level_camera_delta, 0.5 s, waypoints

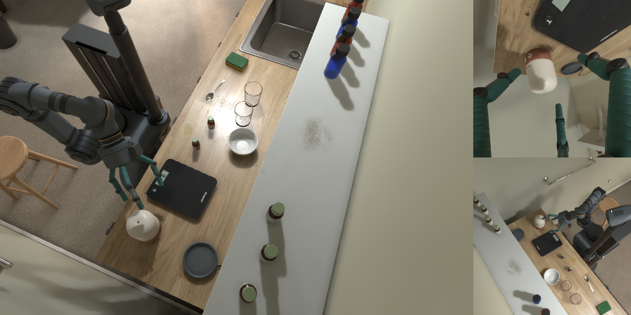R -277 838 234, 32 70 -63, 67 30 68, 128. Camera 959, 3 91 41, 100 -3 0

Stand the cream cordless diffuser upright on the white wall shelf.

R468502462489482502500
